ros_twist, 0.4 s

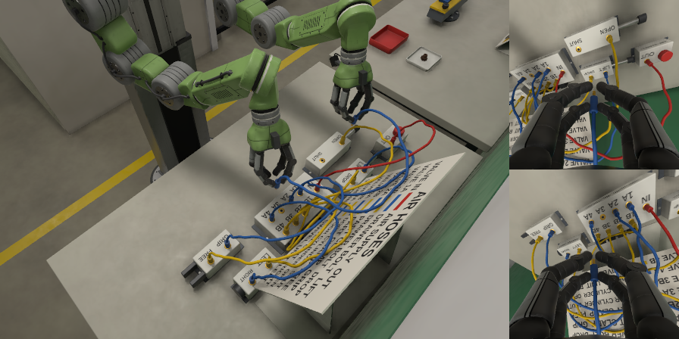R 634 -138 249, 35 -15 -92, 40 92 0, 3, tips 19 -10 147, 18 10 146, -18 12 147, -18 -12 147. L 639 152 250, 29 -10 -95, 34 94 1, 4, tips 19 10 147, 18 -10 147, -18 -12 147, -18 12 147. Base. Camera 931 -476 939, -41 38 -83, 69 72 -1

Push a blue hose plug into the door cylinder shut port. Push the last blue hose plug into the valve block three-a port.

right_twist: {linear: {x: -0.004, y: 0.062, z: -0.198}, angular: {x: -0.04, y: -0.08, z: -0.39}}
right_gripper: {position: 0.003}
right_thumb: {thumb_x: 0.000, thumb_y: 0.000, thumb_z: 0.000}
right_index: {index_x: 0.000, index_y: 0.000, index_z: 0.000}
right_middle: {middle_x: 0.000, middle_y: -0.003, middle_z: -0.002}
right_ring: {ring_x: 0.000, ring_y: 0.003, ring_z: -0.002}
left_twist: {linear: {x: -0.068, y: -0.086, z: -0.200}, angular: {x: -0.07, y: -0.25, z: 0.39}}
left_gripper: {position: 0.004}
left_thumb: {thumb_x: 0.000, thumb_y: 0.000, thumb_z: 0.000}
left_index: {index_x: 0.000, index_y: 0.000, index_z: 0.000}
left_middle: {middle_x: 0.000, middle_y: 0.003, middle_z: -0.003}
left_ring: {ring_x: 0.000, ring_y: -0.003, ring_z: -0.003}
cmd_vel: {linear: {x: 0.000, y: 0.000}, angular: {z: 0.000}}
